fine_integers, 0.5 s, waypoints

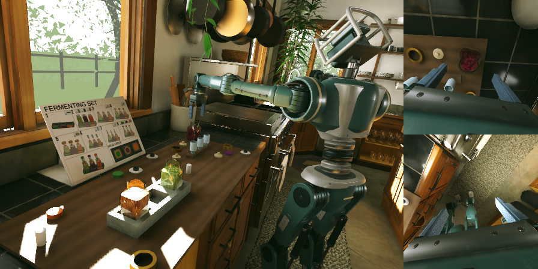R 364 -202 254, 0 0 -100, 0 -100 0, 110. L 621 394 166, 1 0 -100, 50 -86 0, 104. Base. Camera -686 1009 476, 86 -43 -28, -42 -90 11
36398,-20200,25417,-31411,19,4,11000,62060,39422,16565,30330,8181,215,10418,0,0,0

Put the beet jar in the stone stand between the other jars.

36413,-20206,25407,-31410,16,6,11000,62029,40131,8176,30550,7668,74,10418,22,-27,0
